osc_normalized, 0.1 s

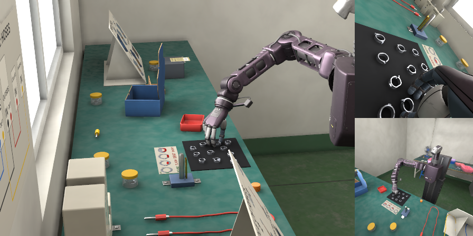R 467 -219 15, 0 0 -100, 55 83 0, 29, tips 12 18 104, 20 60 105, 5 60 105, -8 34 56, -18 33 50. Base. Camera 332 1583 819, 14 -92 -37, -99 -14 -2

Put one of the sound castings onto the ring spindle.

[0.001, -0.003, 0.002, 0.000, 0.000, 0.000, 0.26, 0.000, 0.000, 0.000, 0.000, 0.000, 0.000, 0.000, 0.000, 0.000, 0.000, 0.000, 0.000, 0.000, 0.000, 0.000, 0.000, 0.000, 0.000]
